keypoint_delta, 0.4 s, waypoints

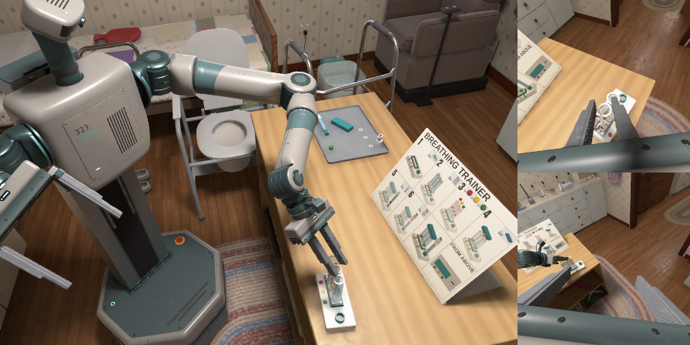R -327 529 377, 75 62 -24, -49 28 -82, 128. L 143 859 524, 47 77 -43, -67 0 -74, 31. Base. Camera 1780, -5 70 71, 100 7 0

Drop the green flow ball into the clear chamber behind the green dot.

R500500500 L497476538504500500506500510 B500500500
